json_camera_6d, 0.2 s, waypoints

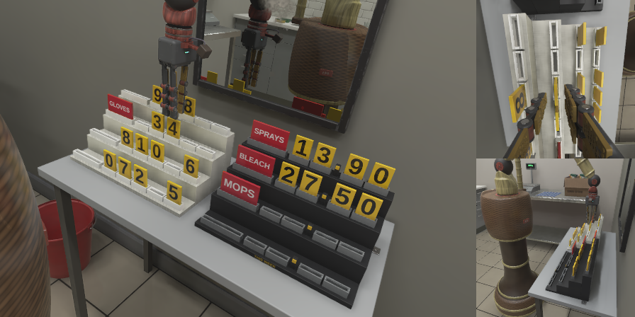R -166 -135 860, -14 86 50, -51 37 -78, 30. Base. Camera 1272, 13 -86 -49
{"arm": {"position": [-0.166, -0.135, 0.860], "rotation": [0.852, 0.359, -0.381, -0.505, 0.373, -0.778], "gripper": 0.030}, "base": [0.000, 0.000, 0.000]}

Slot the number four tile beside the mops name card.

{"arm": {"position": [-0.169, -0.116, 0.870], "rotation": [0.852, 0.359, -0.381, -0.505, 0.372, -0.779], "gripper": 0.030}, "base": [0.000, 0.000, 0.000]}
